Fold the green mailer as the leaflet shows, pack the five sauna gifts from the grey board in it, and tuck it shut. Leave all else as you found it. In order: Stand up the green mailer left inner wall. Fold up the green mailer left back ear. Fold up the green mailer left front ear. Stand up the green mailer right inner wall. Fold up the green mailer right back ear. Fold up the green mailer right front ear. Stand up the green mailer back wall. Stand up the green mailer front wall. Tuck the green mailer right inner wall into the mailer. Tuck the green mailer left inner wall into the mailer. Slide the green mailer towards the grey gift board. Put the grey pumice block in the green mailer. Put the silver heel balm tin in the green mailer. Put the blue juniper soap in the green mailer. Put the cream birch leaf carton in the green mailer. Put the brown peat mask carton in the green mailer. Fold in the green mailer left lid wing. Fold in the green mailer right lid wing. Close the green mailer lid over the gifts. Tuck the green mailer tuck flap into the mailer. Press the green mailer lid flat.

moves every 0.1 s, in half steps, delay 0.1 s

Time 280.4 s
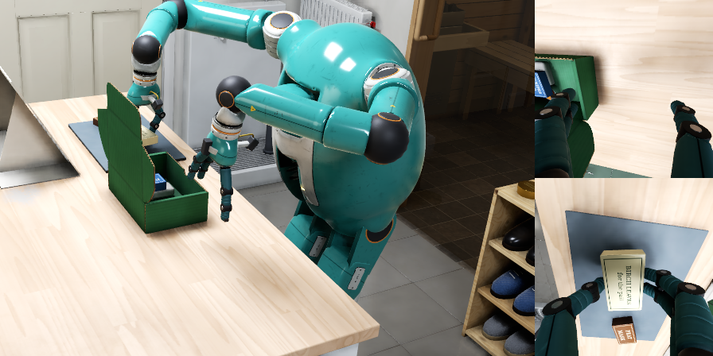C527 R430713724494599508422500437047t500468645i512532646m488531647e445649792 L482694610483598510546517413126t500575645i512426647m488426646e561645579

R503468428500466500500
R504482424500462500500
R504484424500462500500
R504486426501462502500
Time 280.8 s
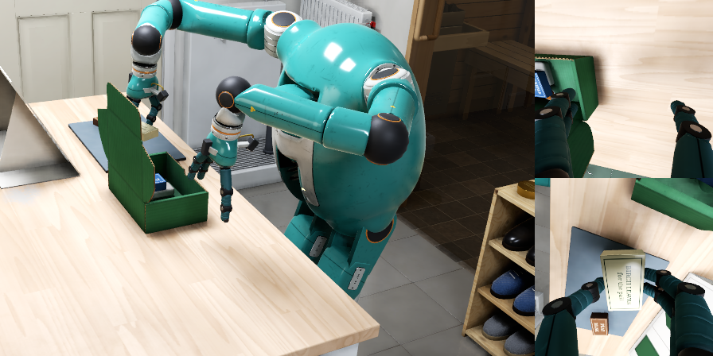C527 R431703708492599506441500419046t500468645i512532646m488531647e441647779 L482694610483598510546516413126t500575645i512426647m488426646e561645579

R506486425499462503500
R509488426498462501500
R515492426500462500500
R523496430500462500500
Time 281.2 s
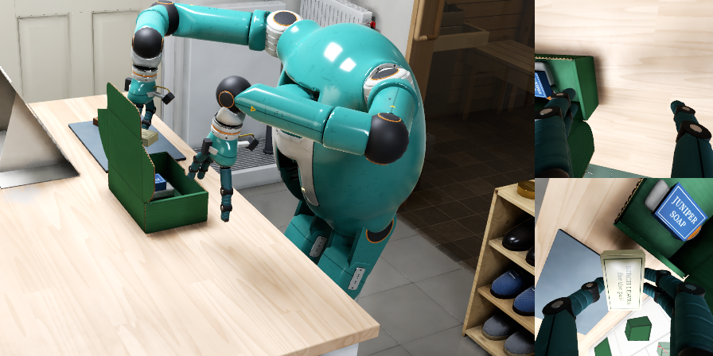C527 R432700692490599503467500406046t500468645i512532646m488531647e439648764 L482694610483598510546516413126t500575645i512426647m488426646e561645579

R528500432500464500500
R532502430498464501500e505496440
R534502432498462501500
R532502432498462501500
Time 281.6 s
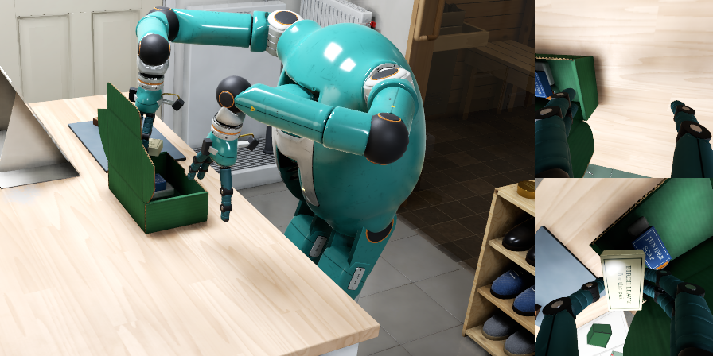C527 R438700676490599501495500400046t500468645i512532646m488531647e440648750 L482694610483598510546516413126t500575645i512426647m488426646e561645579

R532504432500462500500
R532502432500462500500
R534502432500462500500
R534504432498464501500
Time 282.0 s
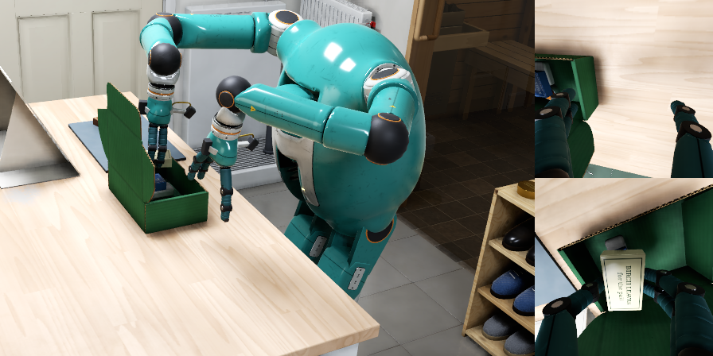C527 R445700661490599498524500403046t500468645i512532646m488531647e443648736 L482694610483598510546516413126t500575645i512426647m488426646e561645579

R532502432498464501500
R524502450500472500500
R511502479500486500500
hold
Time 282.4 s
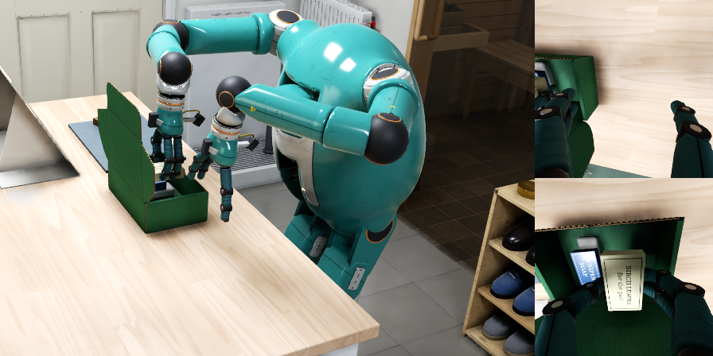C527 R452701647491599496548501412046t500468645i512532646m488531647e448649723 L482694610483598510546516413126t500575645i512426647m488426646e561645579

hold
R500500500
R504510500
R510530505
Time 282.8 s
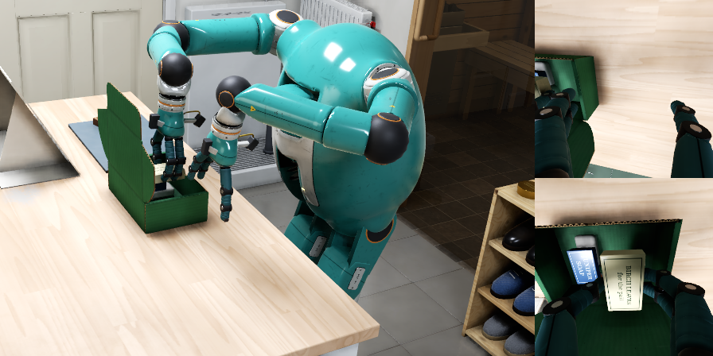C527 R452701647491599495549500413046t500468645i512532646m488531647e448649723 L482694610483598510546517413126t500575645i512426647m488426646e561645579

R511554507
R505570502e500534504
R502568499e501532502
R500556500e501528502
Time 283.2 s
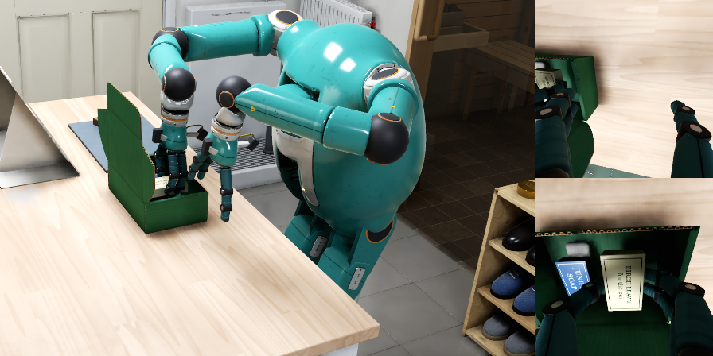C527 R454712648491599495549500413046t500468645i512532646m488531647e448654724 L482694610483598510546517413126t500575645i512426647m488426646e561645579

R500544500e501524502
R500530500e503516501
R500520500e503510501
hold
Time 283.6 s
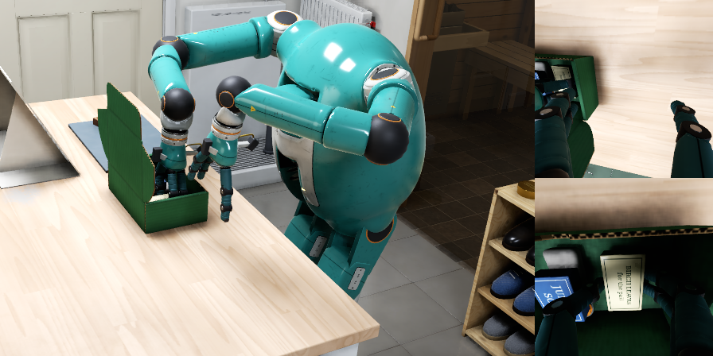C527 R454721648491599495549501413046t500468645i512532646m488531647e449660724 L482694610483598510546517413126t500575645i512426647m488426646e561645578

hold
R500500500
hold
Rt500507499i500495499m500495499
Rt500499500i500499500m500499500
Rt500498500i500502500m500502500
Rt500497500i500503500m500503500
Rt500497500i500504500m500504500
Rt500495500i500505500m500505500
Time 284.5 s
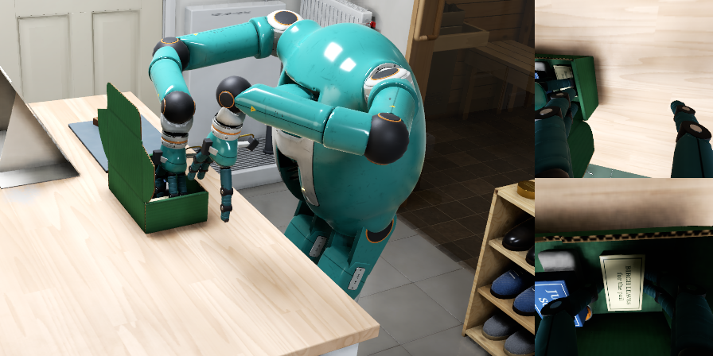C527 R454723648491599495549501413051t500465645i512534646m488533647e449660724 L482694610483598510546517413126t500575645i512426647m488426646e561645579

hold
Rm500503500
Rt500498500
hold
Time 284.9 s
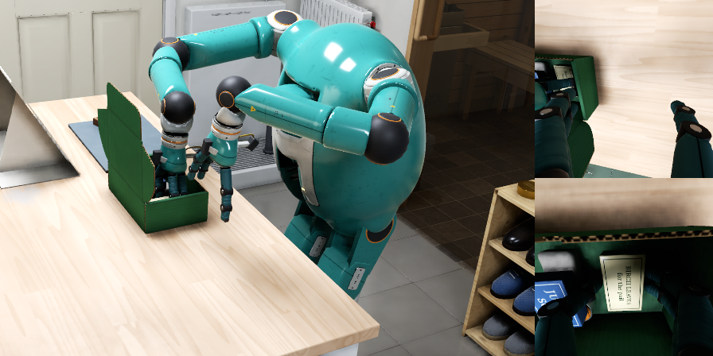C527 R454723648491599495549500413059t500461645i512538646m488538647e449660724 L482694610483598510546517413126t500575645i512426647m488426646e561645579

hold
Rt500499500
R500484500
R500458500
R500430500
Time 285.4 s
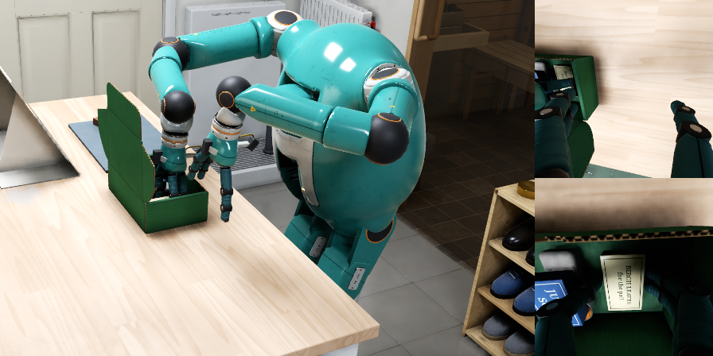C527 R454722648491599495549501413061t500460645i512538646m488538647e449660724 L482694610483598510546517413126t500575645i512426647m488426646e561645579

R501412502499502498500
R489418521500508500500
R471446554500518500500
R459472577500526500500e470480573
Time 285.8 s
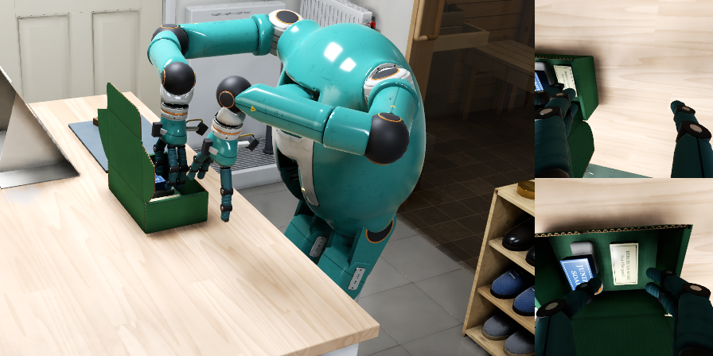C527 R453705649490599495547500412061t500460645i512538646m488538647e447651726 L482694610483598510546517413126t500575645i512426647m488426646e561645579

R453486590502528499500
R452492593502530499500
R451494591500530500500
R453496590500530500500
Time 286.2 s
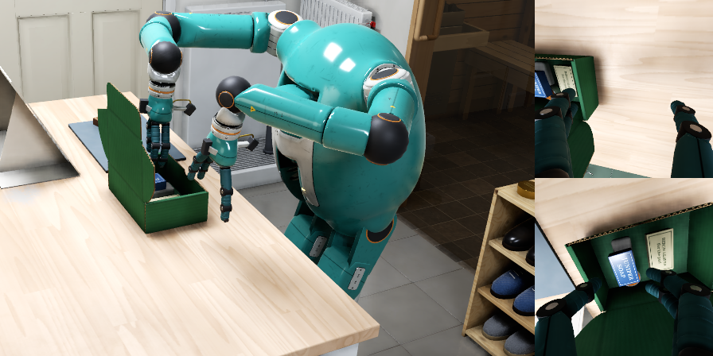C527 R443700668490599497527500404061t500460645i512538646m488538647e441648744 L482694610483598510546517413126t500575645i512426647m488426646e561645578

R453498592502530499500
R453500592502530499500
R456502593502530499500e504490586
R459506595500532500500e511490586
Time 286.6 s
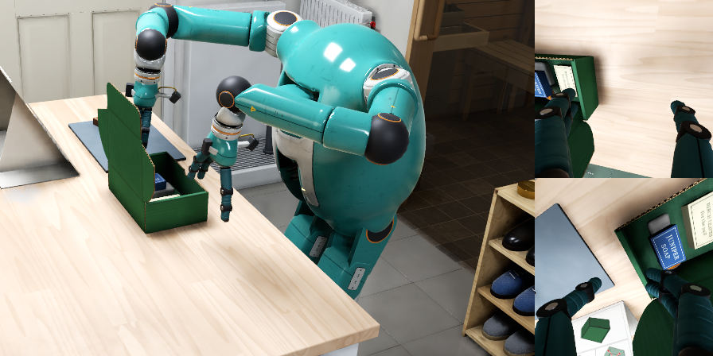C527 R432700688489599499505500400061t500460645i512538646m488538647e439648763 L482694610483598510546517413126t500575645i512426647m488426646e561645578

R461508596500532500500e515494584
R463512595502530499500e518496581
R461514596502530499500e522494577
R461510596500530500500
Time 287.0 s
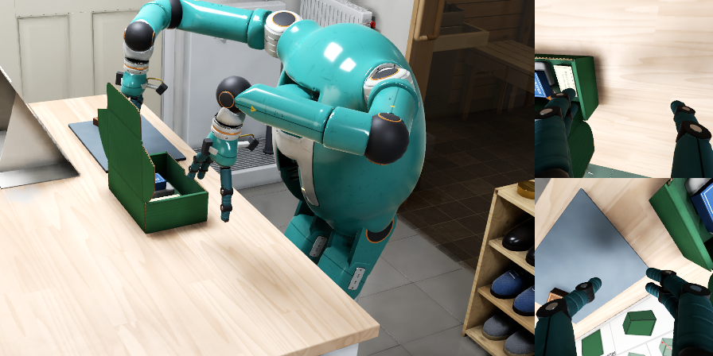C527 R425701707489599501484500401061t500460645i512538646m488538647e442646782 L482694610483598510546517413126t500575645i512426647m488426646e561645578

R463508595500530500500
R463512595500530500500
R460510594500530500500
R461510596502530499500
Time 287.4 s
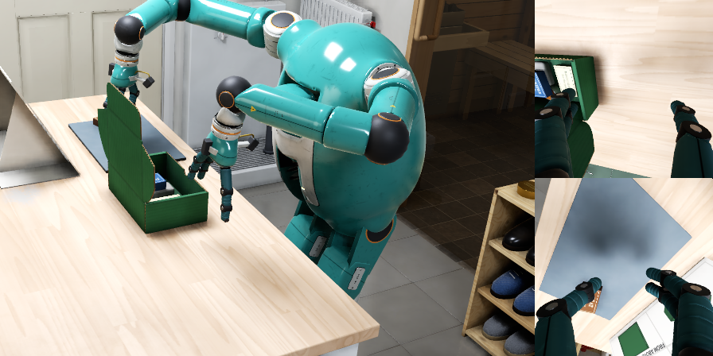C527 R415704731490599504459499409061t500460645i512538646m488538647e448645798 L482694610483598510546517413126t500575645i512426647m488426646e561645579

R463510595502530499500
R463510591500528500500
R464510586500528500500
R473508566500520500500
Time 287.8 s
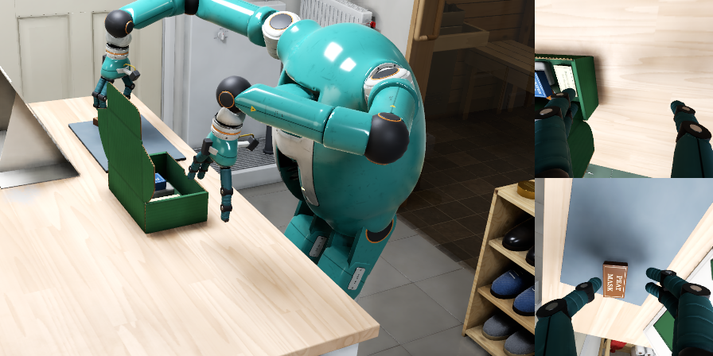C527 R407706752492599506439500421061t500460645i512538646m488538647e455643808 L482694610483598510546517413126t500575645i512426647m488426646e561645579

R488504530
R498500505501502502500
hold
hold
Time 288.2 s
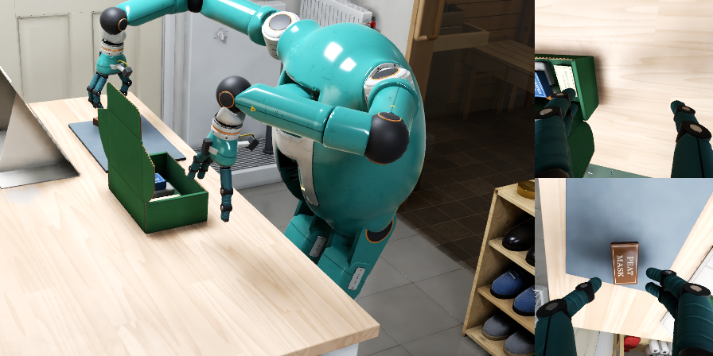C527 R403707761492599507432500426061t500460645i512538646m488538647e457642811 L482694610483598510546517413126t500575645i512426647m488426646e561645579

R499528498e497504497
R498556494e490514491
R500566494
R499558498
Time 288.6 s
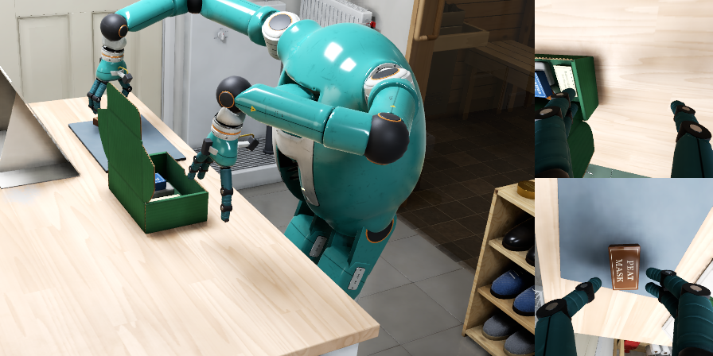C527 R403713760492599507432500427061t500460645i512538646m488538647e456643811 L482695610483598510546517413126t500575645i512426647m488426646e561645579

R500536500
hold
hold
hold
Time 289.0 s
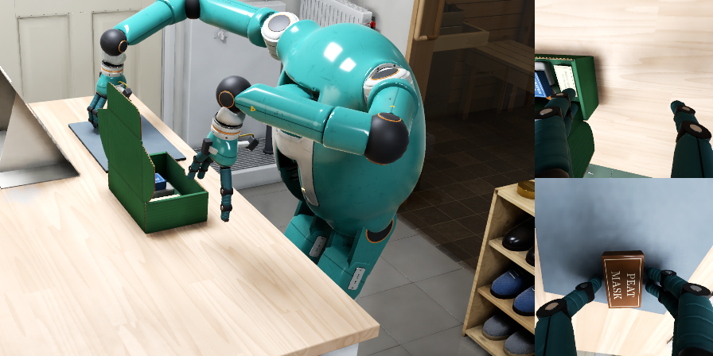C527 R403721760492599507432500427061t500460645i512538646m488538647e455647810 L482694610483598510546517413126t500575645i512426647m488426646e561645579

Rt500505500i500495500m500495500
hold
Rt500505500m500495500
Rt500505500i500495500m500495500
Rt500505500i500495500m500495500
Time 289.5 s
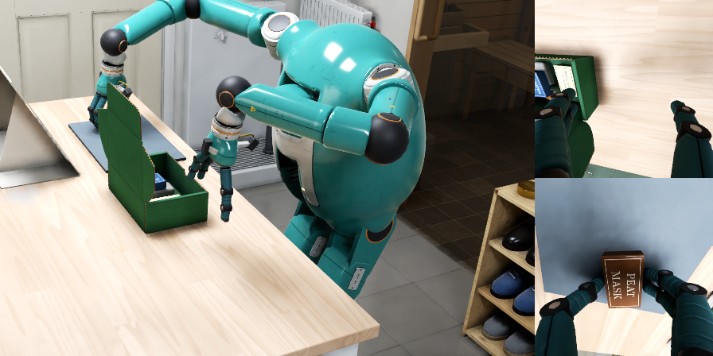C527 R403721760492599507432500426052t500465645i512534646m488534647e455647810 L482694610483598510546517413126t500575645i512426647m488426646e561645579

Rt500505500i500495500m500495500
Rt500501500i500500501m500499500
Rt500505499i500497499m500496499
Rt500510497i500493498m500493498
Rt500514496i500489497m500489497
Ri500490498m500490498
Rt500513497i500490498m500489498
R500480500
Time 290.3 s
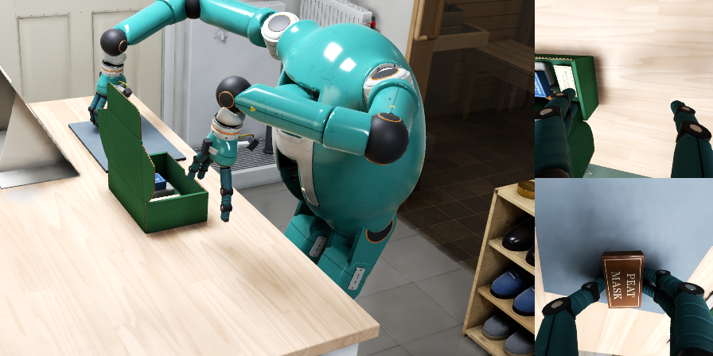C527 R403721760492599507432500426045t500468645i512531646m488530646e455647810 L482694610483598510546517413126t500575645i512426647m488426646e561645579

R502444499
R506426483500494500500
R518432457500486500500
R528452432500480500500
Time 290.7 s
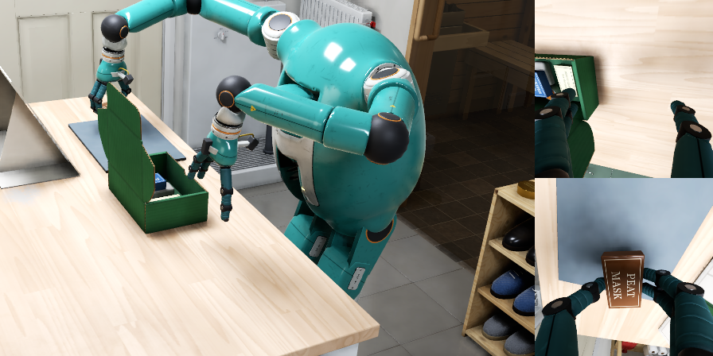C527 R404710757492599507435500424045t500468645i512531646m488530646e456643810 L482694610483598510546516413126t500575645i512426647m488426646e561645579

R533474413500474500500
R539488404502470499500
R540490402500468500500e466506444
R539488400499468498500
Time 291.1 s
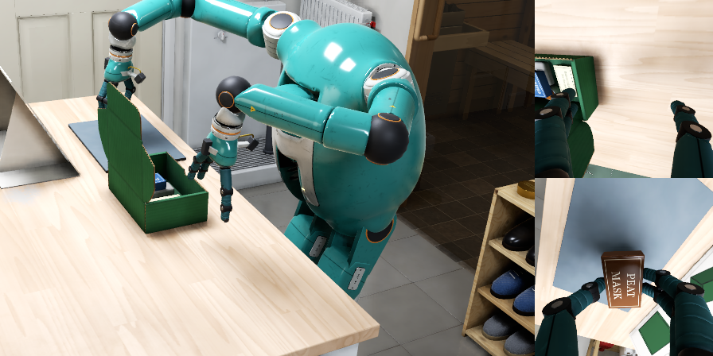C527 R412704738490599505451500413045t500468645i512531646m488530646e451644803 L482694610483598510546516413126t500575645i512426647m488426646e561645579

R540490402499468498500
R540492402500468500500
R540490402500468500500
R540490402500470500500
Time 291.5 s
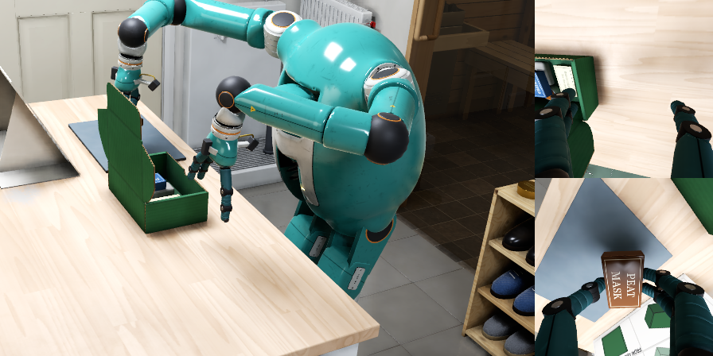C527 R421702716490599503474500403045t500468645i512531646m488530646e444646789 L482694610483598510546516413126t500575645i512426647m488426646e561645579

R540490402498470501500
R539490400498468501500e483498415
R540492402500468500500e488496411
R543496403499470498500e494502410
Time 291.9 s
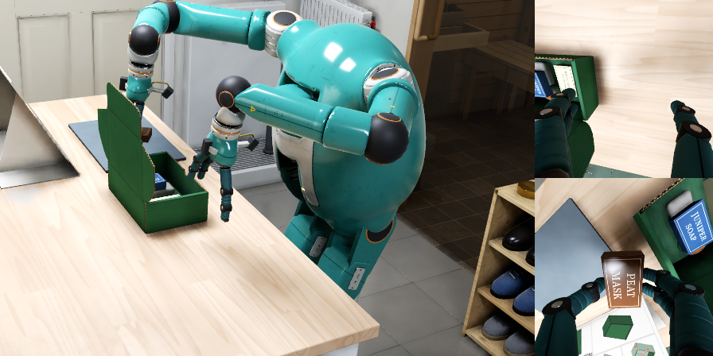C527 R429700696489599501495500400045t500468645i512531646m488530646e440647770 L482694610483598510546516413126t500575645i512426647m488426646e561645579

R544498402497468499500
R547502403498468501500
R547504403498468501500
R547504403500468500500
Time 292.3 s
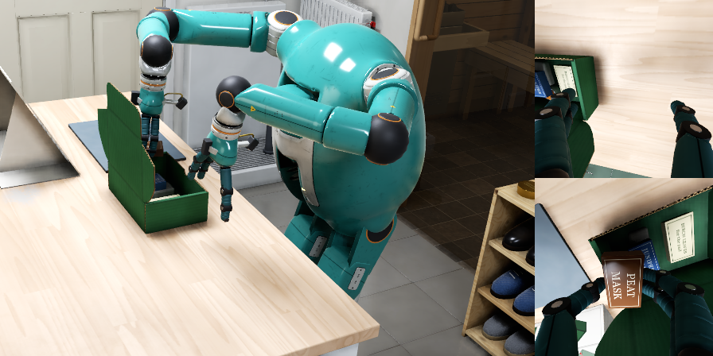C527 R440700672490599498522500402045t500468645i512531646m488530646e440648750 L482694610483598510546516413126t500575645i512426647m488426646e561645578

R548504405500470500500
R544504411498472501500
R538504419498474501500
R528502443498482501500
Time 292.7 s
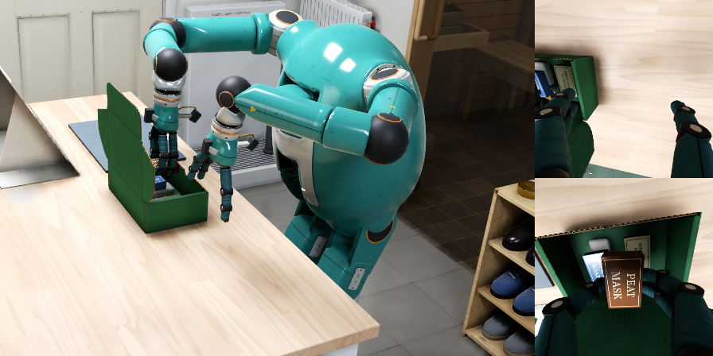C527 R450701652491600496543500410045t500468645i512531646m488530646e445649730 L482694610483598510546516413126t500575645i512426647m488426646e561645578

R512500476498492501500
hold
hold
R500500500500500500500
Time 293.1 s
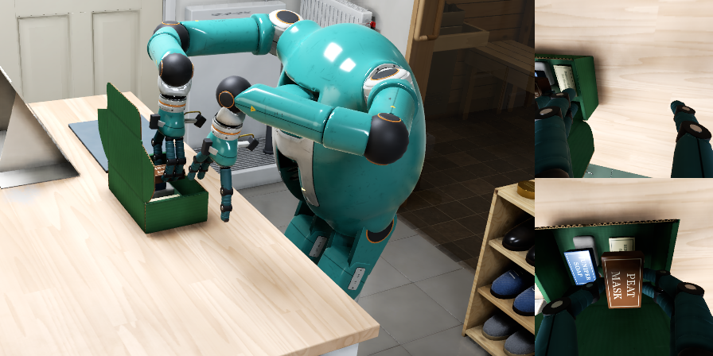C527 R453701647491599495549500413045t500468645i512531646m488530646e448649723 L482694610483598510546516413126t500575645i512426647m488426646e561645578

R500504500
R500526500e500506500
R500550500
R500560500
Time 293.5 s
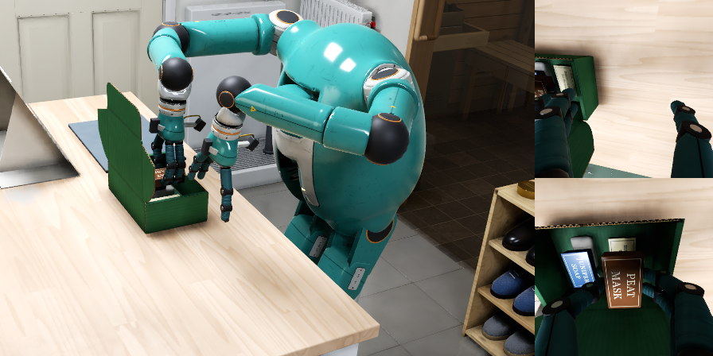C527 R453703646491599495549500413045t500468645i512531646m488530646e448650723 L482694610483598510546517413126t500575645i512426647m488426646e561645578

R500558500
R500546500
R500530500
R500514500
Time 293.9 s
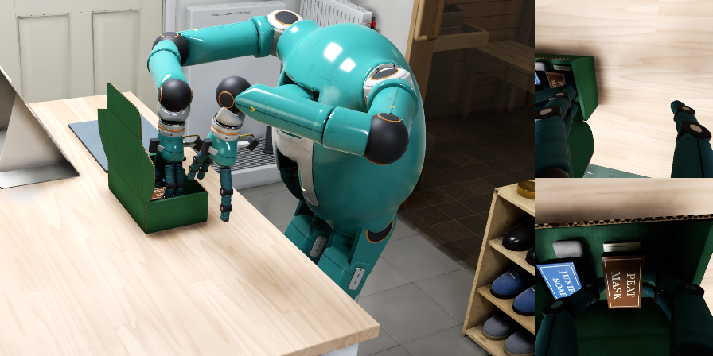C527 R452716646491599495549500413045t500468645i512531646m488530646e448657723 L482694610483598510546517413126t500575645i512426647m488426646e561645578

R500504500
hold
hold
R500500500t500507499i500495499m500495499 L490490495516492503500t500491500i500508500m500509500
Rt500501500i500499500m500499500 L477480489529486504500t500488500i500512500m500512500
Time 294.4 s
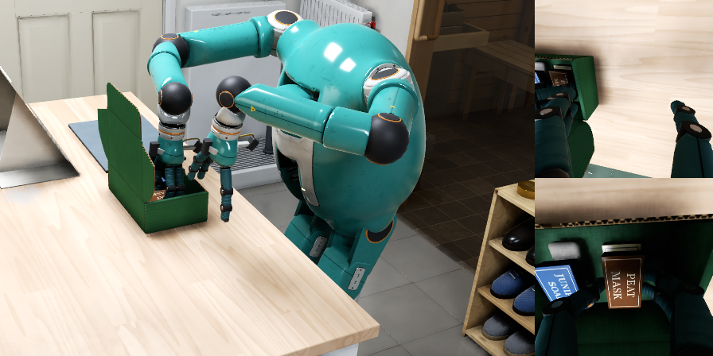C527 R452717646491599495549500413045t500468645i512531646m488530646e449658723 L482694610483598511547518414126t500575645i512426647m488426646e561645578

Rt500498500i500502500m500502500 L474476486534484504500t500488500i500512500m500512500
Rt500497500i500503500m500503500 L472476489536484504500t500491500i500511500m500511500
Rt500497500i500504500m500504500 L472476489536482504500t500493500i500511500m500511500
R500496500t500494500i500506500m500507500 L475476490534482504500t500494500i500511500m500512500
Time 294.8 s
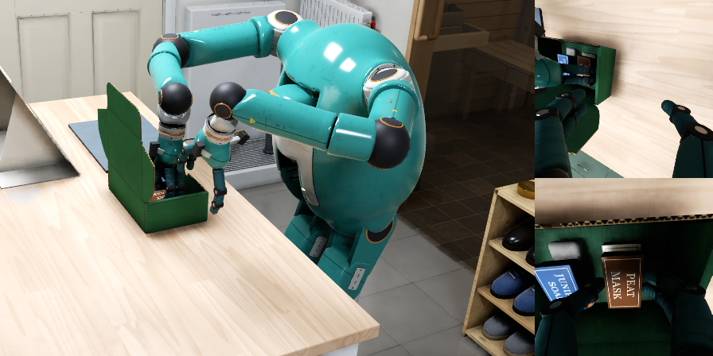C527 R452717646491599495549500413050t500466645i512533646m488533647e449658723 L476688608477591534556541428102t500561646i512441647m488441647e562647578

R500480500 L475476490534484504500t500494500i500511500m500511500
R499464503 L475476490534484504500t500494500i500511500m500510500
R497464510495500508500 L472478489534482504500t500493500i500504500m500505500e498510501
R494472517487498516500 L472478489534482504500t500492500i500504500m500504500
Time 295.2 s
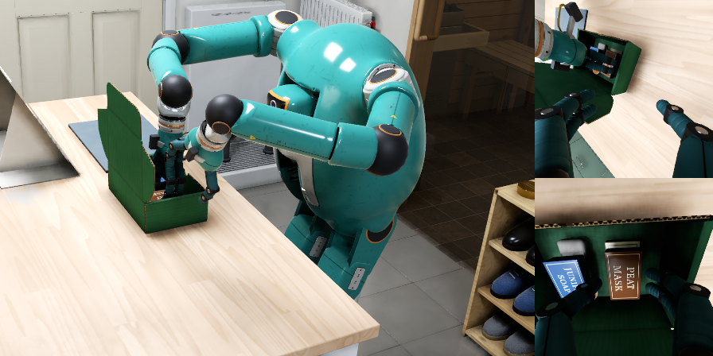C527 R452712647490599494549500413061t500461645i512538646m488538647e448656724 L470683606468579552562559449082t500554646i512454647m488454647e562650578

R489482523481498522500 L475478490534484504500t500491500i500502500
R489492528479498525500 L476478492534484504500t500497500i500506500m500506500
R489496528478498527500 L473478491534482504500t500501500i500502500m500501500
R488500526479500525500 L475478490534482504500t500498500
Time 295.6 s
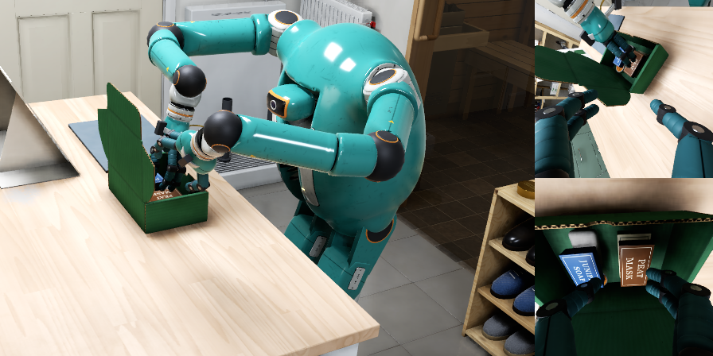C527 R450709652473594480551496414061t500460645i512538646m488539647e444653733 L464677604458562566565571474071t500546646i512458647m488458647e561654578

R494516517487500516500e490504531 L475478490534484504500t500493499i500505499m500505499
R497530510493498509500 L473478491534484504500t500483498i500512499m500512499
R500532504 L473480491534482504500t500499500i500501500m500501500
R500526500 L476478492531484503500t500504500i500495500m500495500
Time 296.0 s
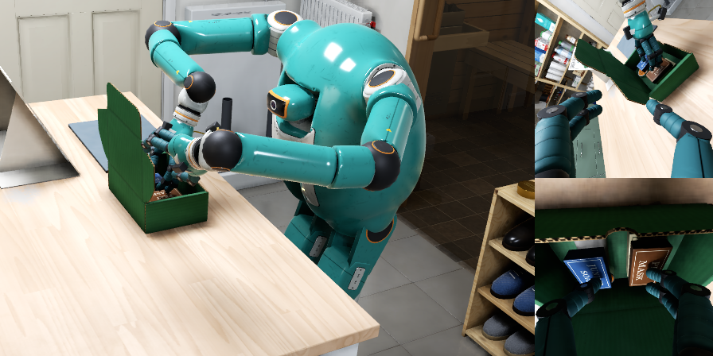C527 R448712655463588471552494415061t500460645i512538646m488539647e442655740 L458672602448542574564577502055t500537645i512465646m488465646e559659579

R500522500 L485488495520490501500
Rt500499501 L493498498507496502500i500495500m500495500
Ri500501501 L497502499
hold
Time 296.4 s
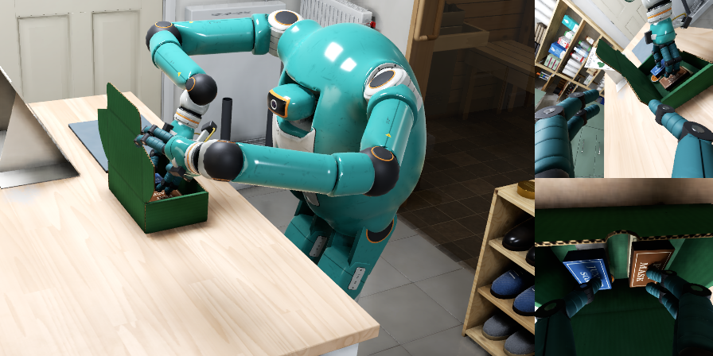C527 R448713655461588471552495415061t500460645i512538646m488539647e442655740 L455669601442532575563577515069t500544645i512458646m488458646e559662579

Rt500499502i500501501
hold
L497496499
Ri500502501
L496496500
hold
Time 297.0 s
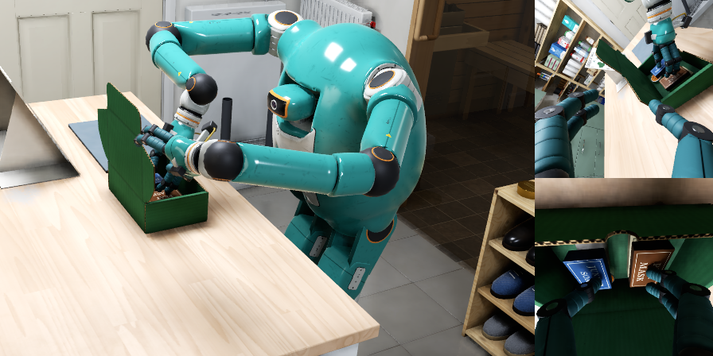C527 R448712655461588471552495415061t500460646i512539646m488539647e442655740 L455669601442533575562577515069t500544645i512458647m488458646e559662579

hold
hold
Rt500498501
L490500514
L477500541501500502500
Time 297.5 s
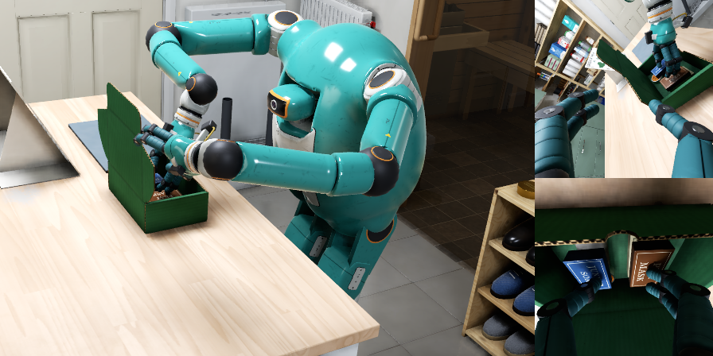C527 R448712655461588471552495415062t500460646i512539647m488539647e442655740 L455669602442533575562577515069t500544645i512458647m488458646e559662579

L464502565499500503500
L458502576498498505500
L458502576495498510500
Ri500502500 L461504568492500514500e476508509
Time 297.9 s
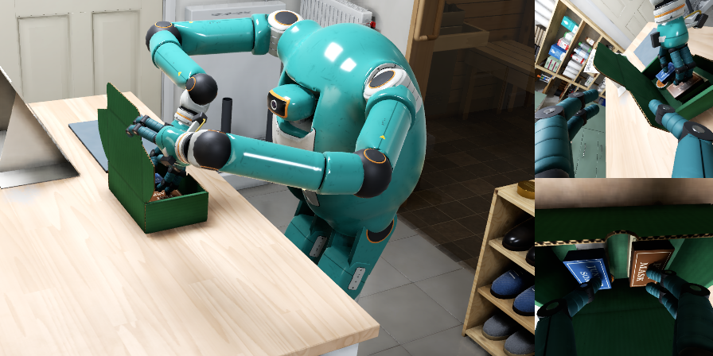C527 R448712655461588471552495415062t500460646i512539647m488539647e442655740 L449669614441532574561578514069t500544645i512458647m488458646e555664581

L471504549491502521500e484510508
L485502529487504528500e498518505
Ri500502500 L499506513484506532500e507526502
Rt500498500 L503506503485506533500e511530502
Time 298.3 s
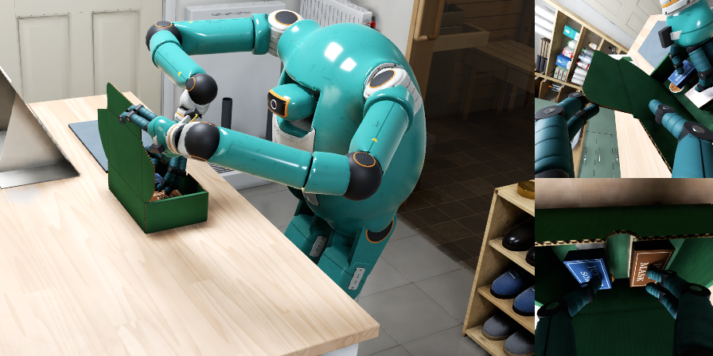C527 R448712655461588471552495415062t500460646i512539647m488539647e442655740 L443670626438528573548588507069t500544645i512458647m488458646e552667582

L505504502485506533500
L505502502485508533500
Ri500502501 L505506502483508534500
Rt500498501 L506508504483508534500
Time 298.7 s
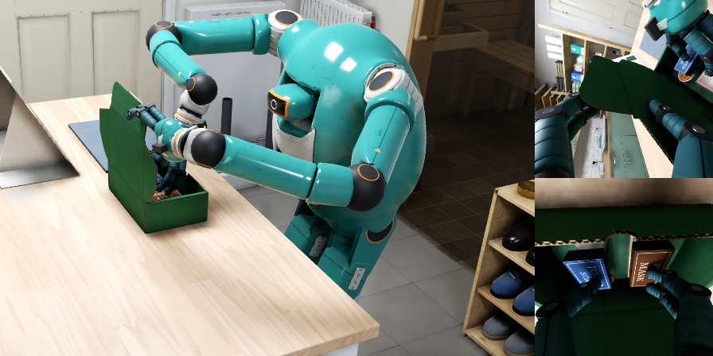C527 R448713655461588471552495415062t500460645i512539646m488539647e442655740 L444670627435521573525597494070t500545645i512457647m488458646e555674583

L508512504481510535500
L508516504481512535500e505532509
L506520504481512535500e505532509
L506526504481512535500
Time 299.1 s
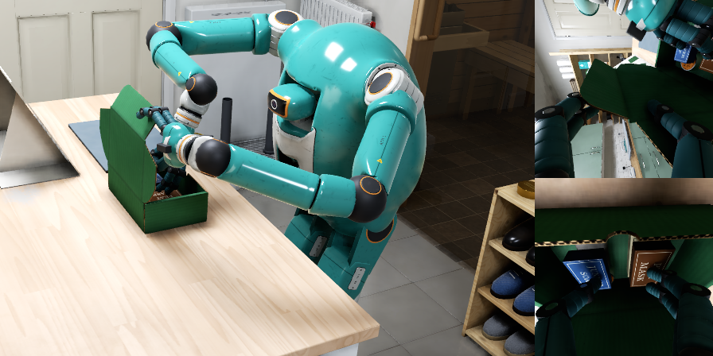C527 R448713655461587471552495415062t500460645i512539647m488539647e442655740 L447672628436516575500598480067t500541645i512456647m488458646e556680584

L506538504483508528500t500506501i500502499
L506554504490504514500t500508501i500503499
L503562501502500499500t500509501
Rt500497501 L497562497511496483500t500507500i500510500
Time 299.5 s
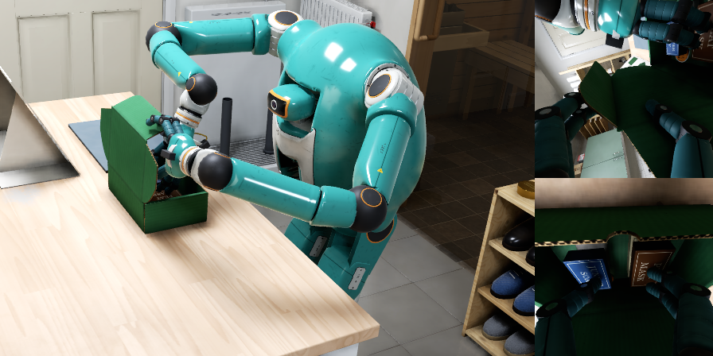C527 R448712655461587471552495415062t500460645i512540647m488539647e442655740 L449678630438513577482594470070t500541645i512450646m488458646e558688587

L492556496515492473500t500501500i500513501
L490554495517490470500t500498500i500513501e506500498
L492544495512492474500i500511500m500511501e503496497
L494528496505496485500i500509500m500518501e500498500
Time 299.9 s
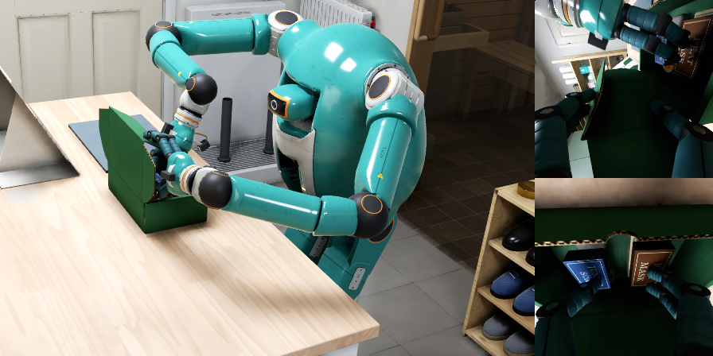C527 R448712655461587471552495415062t500460645i512539647m488539647e442655740 L449687629436513576495597478079t500547646i512454646m488446646e559691588

L495514498502498493500i500505500m500520501
Ri500501500 Li500498500m500521500
Li500494500m500521500
Lm500519499
